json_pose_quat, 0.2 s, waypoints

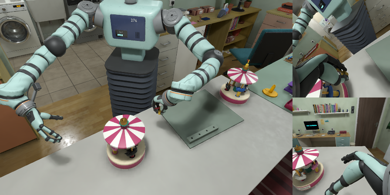R 648 -119 195, -34 63 -69, 89 45 -3, 81, tips 13 -11 103, 18 89 104, 3 90 106. L 450 236 160, -1 3 -100, 52 86 2, 7, tips 13 -29 104, 21 -49 106, 5 -49 105. Base. Camera 1002 263 711, -75 -12 -65, -18 98 2
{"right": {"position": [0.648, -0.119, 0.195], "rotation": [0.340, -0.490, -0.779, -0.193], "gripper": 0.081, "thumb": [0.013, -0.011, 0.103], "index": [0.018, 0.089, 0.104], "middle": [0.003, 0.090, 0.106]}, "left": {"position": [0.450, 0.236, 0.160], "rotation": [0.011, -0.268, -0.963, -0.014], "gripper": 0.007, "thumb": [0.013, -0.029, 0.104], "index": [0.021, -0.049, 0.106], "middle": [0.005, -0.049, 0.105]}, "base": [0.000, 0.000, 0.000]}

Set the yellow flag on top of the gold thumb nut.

{"right": {"position": [0.648, -0.120, 0.195], "gripper": 0.080, "middle": [0.002, 0.090, 0.106]}, "left": {"position": [0.481, 0.205, 0.190], "rotation": [0.008, -0.204, -0.979, -0.011], "gripper": 0.000, "thumb": [0.013, -0.035, 0.102], "index": [0.019, -0.045, 0.104], "middle": [0.005, -0.047, 0.104]}}
